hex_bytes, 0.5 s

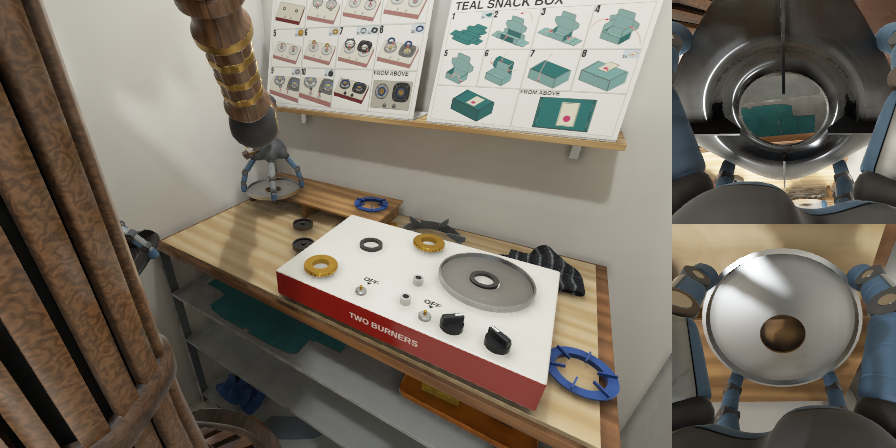R -240 461 1183, -1 100 1, -19 -1 98, 191, tips 0 -108 179, 105 -2 179, 1 103 180, -105 -2 179. L -562 456 666, 12 98 13, -99 13 -5, 195, tips 0 126 167, 127 0 167, 0 -127 167, -127 0 167. Base. Camera 1362, -1 47 88, 100 1 0

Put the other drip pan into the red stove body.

9B84A27EF8008008001948008008007FD80E80A80080080080080080080080080080080080000080080C800800800800800800800800800800800800800
